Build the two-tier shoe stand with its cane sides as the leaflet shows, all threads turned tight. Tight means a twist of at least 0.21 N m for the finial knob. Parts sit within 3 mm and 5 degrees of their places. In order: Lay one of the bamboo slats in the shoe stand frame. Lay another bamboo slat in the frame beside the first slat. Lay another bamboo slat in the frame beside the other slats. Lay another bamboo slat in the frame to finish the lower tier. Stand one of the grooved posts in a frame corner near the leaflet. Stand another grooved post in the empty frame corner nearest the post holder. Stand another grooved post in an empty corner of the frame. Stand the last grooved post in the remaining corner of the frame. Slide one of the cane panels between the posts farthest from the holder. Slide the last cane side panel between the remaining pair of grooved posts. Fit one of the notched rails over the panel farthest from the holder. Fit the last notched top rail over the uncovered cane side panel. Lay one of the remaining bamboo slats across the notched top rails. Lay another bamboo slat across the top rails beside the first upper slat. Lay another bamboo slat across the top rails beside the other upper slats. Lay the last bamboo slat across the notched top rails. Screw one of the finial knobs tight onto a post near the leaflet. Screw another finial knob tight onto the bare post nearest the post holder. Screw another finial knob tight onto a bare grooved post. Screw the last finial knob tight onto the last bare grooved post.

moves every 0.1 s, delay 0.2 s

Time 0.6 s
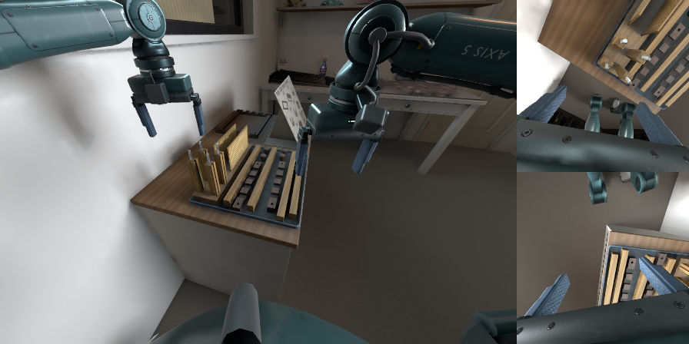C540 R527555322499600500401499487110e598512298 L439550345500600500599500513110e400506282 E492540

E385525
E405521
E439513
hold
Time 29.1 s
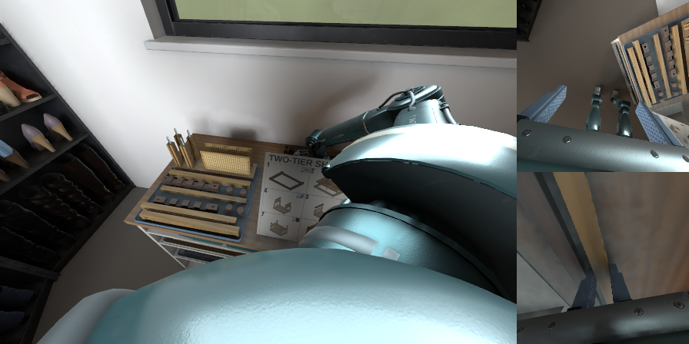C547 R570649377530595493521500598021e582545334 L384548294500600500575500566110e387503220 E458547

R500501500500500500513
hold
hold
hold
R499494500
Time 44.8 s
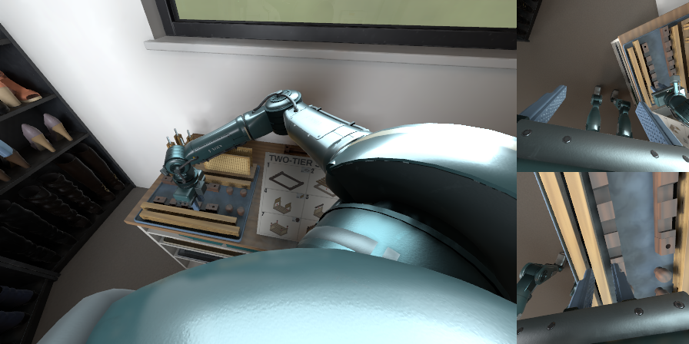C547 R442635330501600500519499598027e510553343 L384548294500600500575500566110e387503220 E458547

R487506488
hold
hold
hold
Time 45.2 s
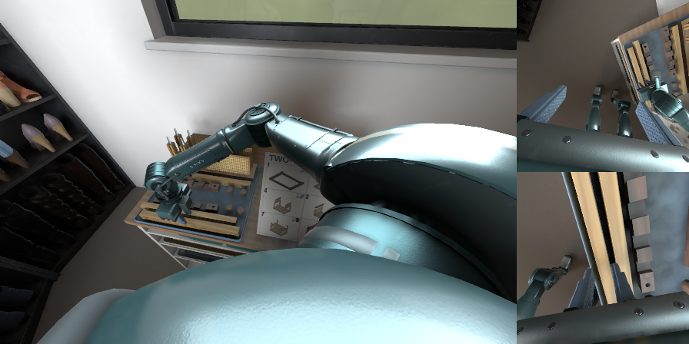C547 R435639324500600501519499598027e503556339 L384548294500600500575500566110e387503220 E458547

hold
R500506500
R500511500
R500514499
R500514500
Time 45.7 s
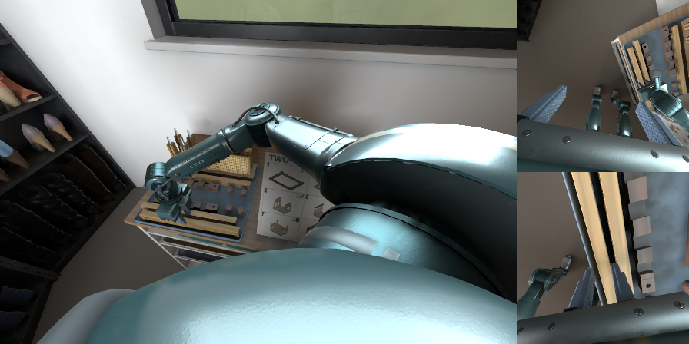C547 R435640324500600500519500598027e503557338 L384548294500600500575500566110e387503220 E458547

R500513500
R500511500
R500506500
R500502500
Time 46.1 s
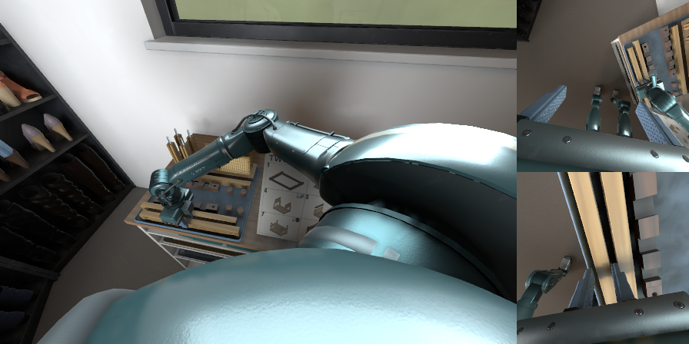C547 R435646324500600500519500598027e502560337 L384548294500600500575500566110e387503220 E458547

hold
hold
R500500500500500500472
hold
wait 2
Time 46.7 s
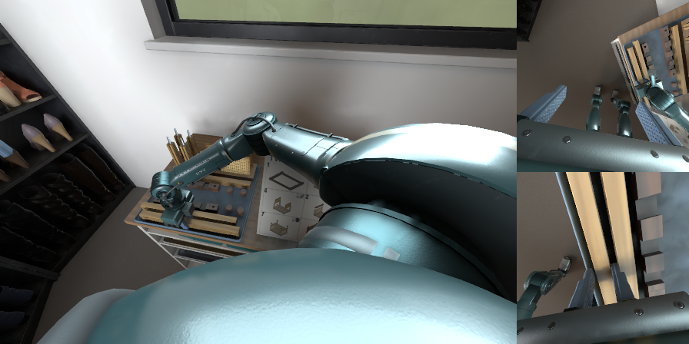C547 R435647324500600501519499598022e502561337 L384548294500600500575500566110e387503220 E458547

hold
hold
R500488500
R500475501
R499460508
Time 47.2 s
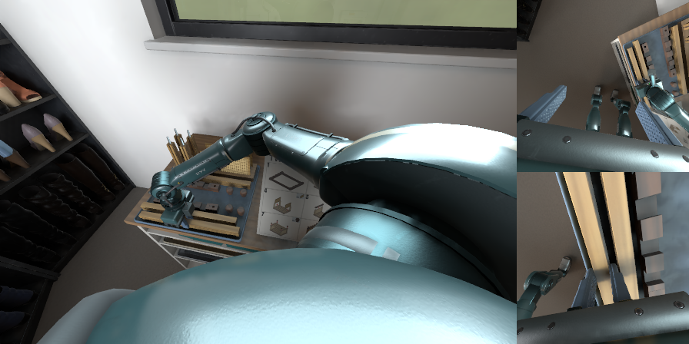C547 R435645324500600501519499598021e502560337 L384548294500600500575500566110e387503220 E458547

R498451518
R496453533
R495462547
R494468554
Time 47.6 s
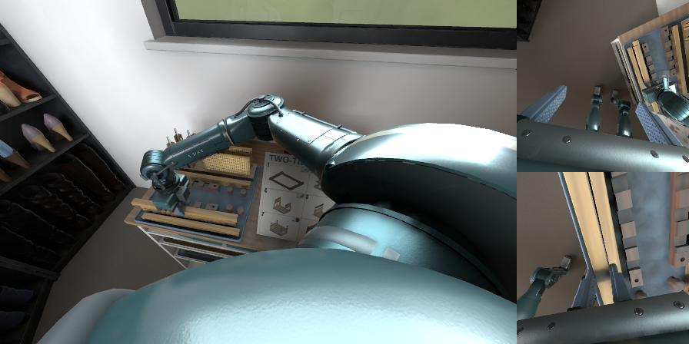C547 R434625334500600500519500598021e505550341 L384548294500600500575500566110e387503220 E458547

R493470556
R495470556
R502469554501501500500
R519468546
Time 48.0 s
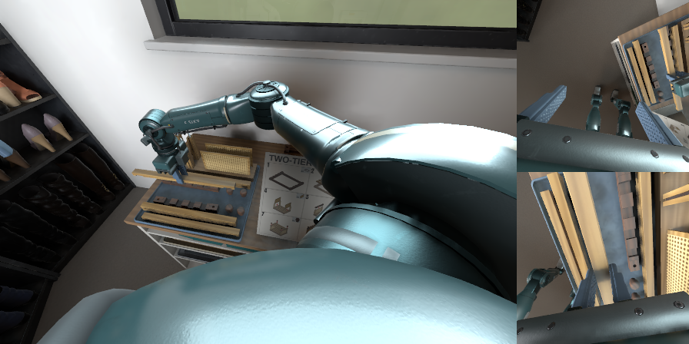C547 R432613356500600500519500598021e504544341 L384548294500600500575500566110e387503220 E458547

R536469535
R547469527
R552471521
R555474519e550484510
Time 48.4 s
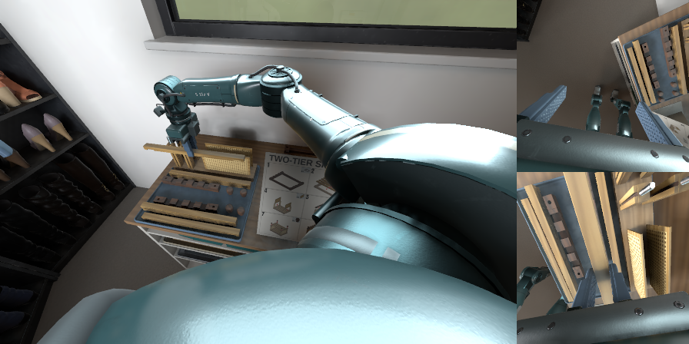C547 R446599372500600501520499598021e516538346 L384548294500600500575500566110e387503220 E458547

R555478519
R557492519499501499500
R558507520
R558515521
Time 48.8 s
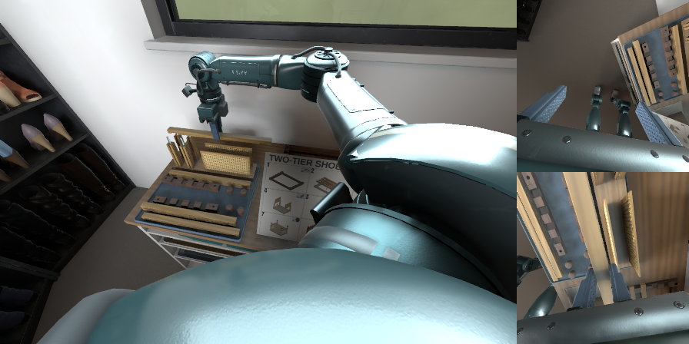C547 R473591381500600500520500598021e538533349 L384548294500600500575500566110e387503220 E458547

R558517520
R558518520
R557518520500501500500
R556520520
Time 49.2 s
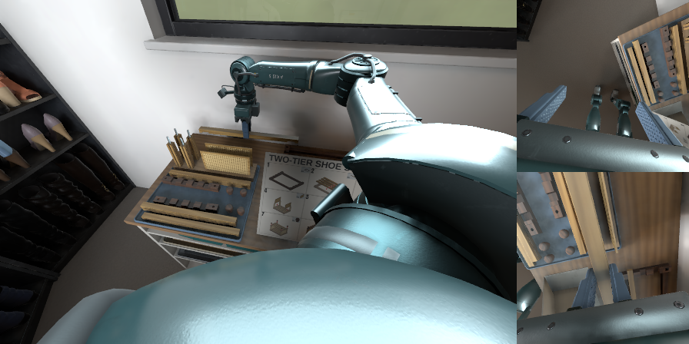C547 R495598389500600500520500598021e557537346 L384548294500600500575500566110e387503220 E458547

R555523520
R552529519
R549535517e515505494
R547540516
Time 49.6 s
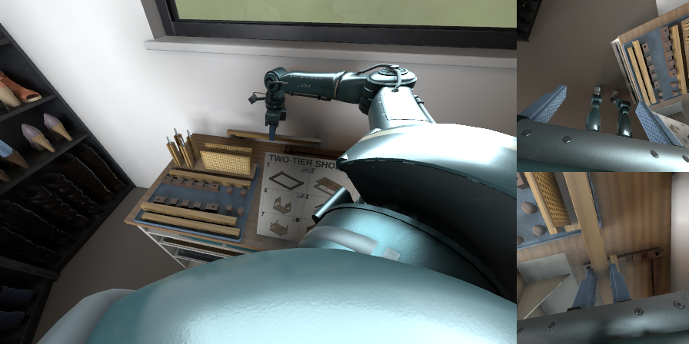C547 R519608397500600500521500598021e569540342 L384548294500600500575500566110e387503220 E458547

R545540516
R543539515
R539535514500501500500
R529526511
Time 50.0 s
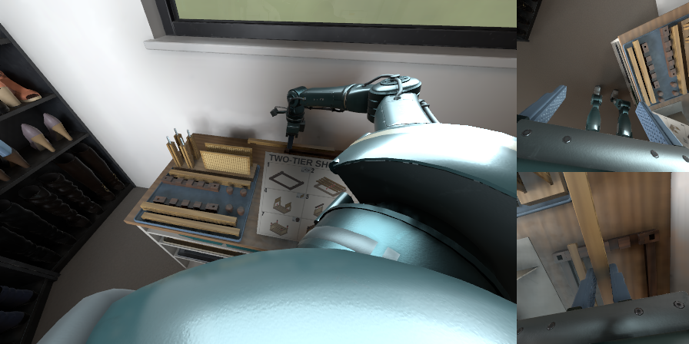C547 R539626404500600500521500598021e571544341 L384547294500600500575500566110e387503220 E458547

R518517507
R509508503
hold
hold
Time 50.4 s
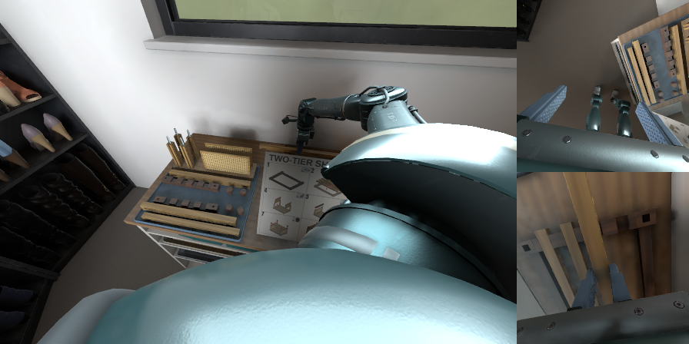C547 R549634407500600500522500598021e569548342 L384547294500600500575500566110e387503220 E458547

hold
R509502498501500500500
R521504496
R536508493501500500500
R544510491502500500500
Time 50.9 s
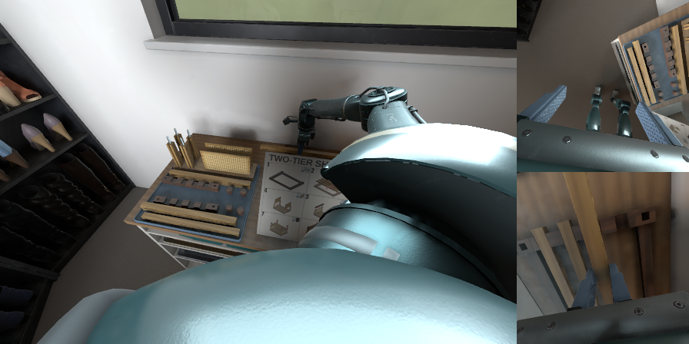C547 R552635406500600501522499598021e572548340 L384548294500600500575500566110e387503220 E458547

R546512491503500499500
R540512492503500499500
R524513495504500499500
R510513498505500499500
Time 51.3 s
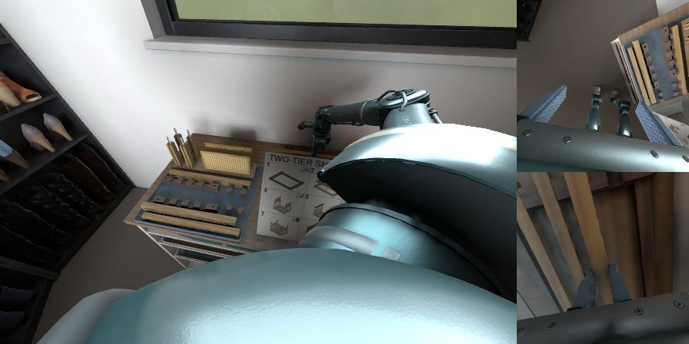C547 R570639403501600504522496598021e580548335 L384547294500600500575500566110e387503220 E458547

R502510500507500498500
R501506500509500498500
R500505500507500499500
R500505499
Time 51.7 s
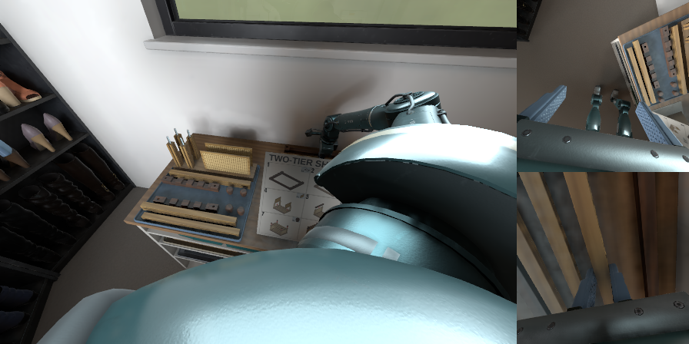C547 R574644402504599513521486597021e583547333 L384547294500600500575500566110e387503220 E458547

R499504500
hold
R499500499
R499500498
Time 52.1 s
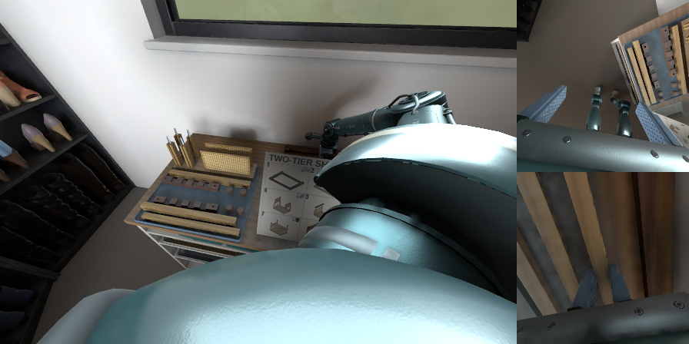C547 R574646402504598518521482596021e584548333 L384547294500600500575500566110e387503220 E458547

R499500497
hold
R499500498499500500500
R499501499497500501500
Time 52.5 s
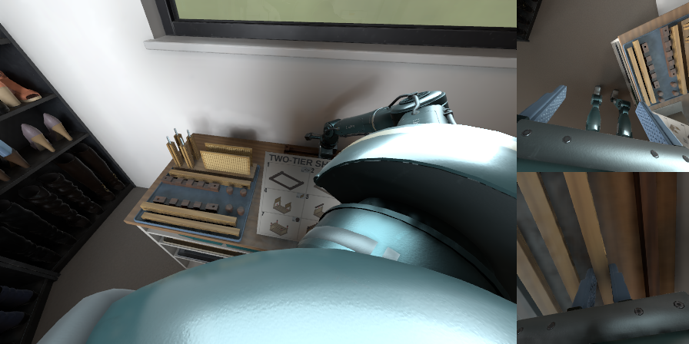C547 R574646401504598518521482596021e584547333 L384547294500600500575500566110e387503220 E458547

R500503499493500501500
R501504500490500502500
R501503501490500502500
R500502501492500502500
